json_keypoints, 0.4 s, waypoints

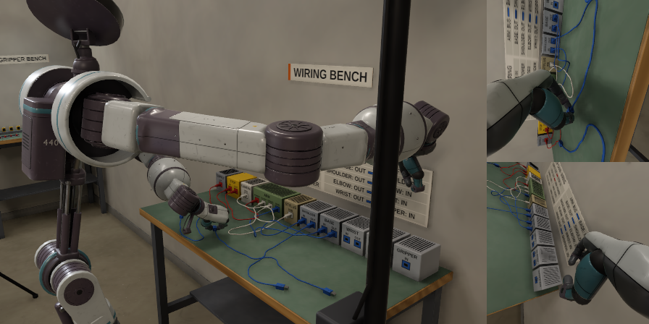R 762 -584 305, 15 -13 -98, 63 77 0, 14, tips 24 34 133, 26 83 136, 9 55 93. L 491 72 37, 32 63 -71, -90 44 -2, 1, tips 21 -43 153, 24 -74 155, 9 -55 85. Base. Camera -370 -1276 739, 58 77 -27, 80 -60 -2
{"right": {"points": [743.9, -569.0, 422.9, 751.4, -597.6, 305.3, 773.2, -570.8, 305.3], "thumb": [23.9, 33.8, 133.3], "index": [25.7, 82.8, 135.6], "middle": [8.7, 54.6, 92.6]}, "left": {"points": [452.0, -3.1, 122.3, 481.1, 76.9, 37.1, 500.3, 67.5, 37.5], "thumb": [21.0, -42.7, 153.0], "index": [24.2, -74.4, 155.2], "middle": [8.7, -54.7, 84.7]}, "base": [0.0, 0.0, 0.000]}

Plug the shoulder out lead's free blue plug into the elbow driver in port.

{"right": {"points": [744.0, -569.0, 422.4, 751.5, -597.3, 304.8, 773.1, -571.0, 304.8], "thumb": [23.9, 33.1, 133.3], "index": [25.0, 82.1, 135.5], "middle": [8.7, 54.6, 92.7]}, "left": {"points": [452.4, -2.9, 136.3, 481.7, 77.1, 51.2, 500.2, 68.1, 51.6], "thumb": [23.0, -49.7, 150.9], "index": [24.6, -67.5, 153.8], "middle": [8.7, -54.7, 80.7]}}
